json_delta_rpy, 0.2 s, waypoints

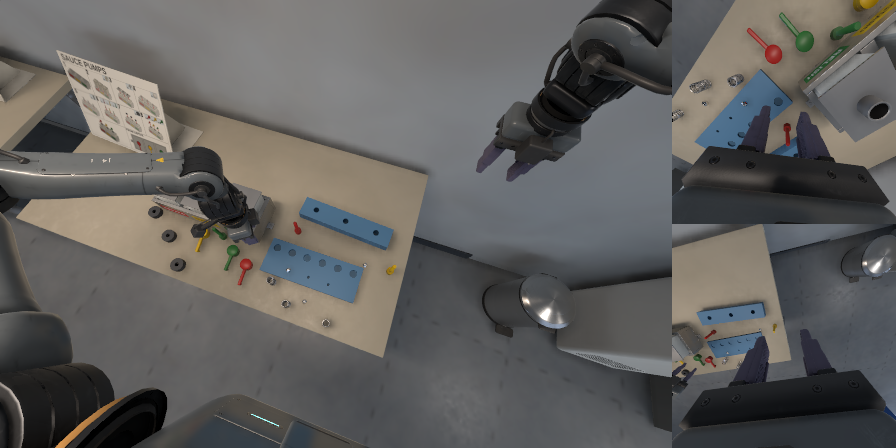R 570 -180 459, 0 0 -100, -2 -100 0, 46. L 363 326 179, 0 1 -100, 81 59 1, 38. Base. Head 19 69. Camera 213 18 867, 35 12 -93, 32 -95 0

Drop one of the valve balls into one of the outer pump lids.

{"right": {"position": {"x": 0.0, "y": 0.0, "z": 0.2}}, "left": {"position": {"x": -15.2, "y": -39.0, "z": -34.0}, "rotation": {"roll": 0.0, "pitch": 0.0, "yaw": 0.5}}, "base": {"forward": -0.1, "left": 0.2, "turn_left": 0.0}, "head": {"pan": -0.1, "tilt": -0.1}}
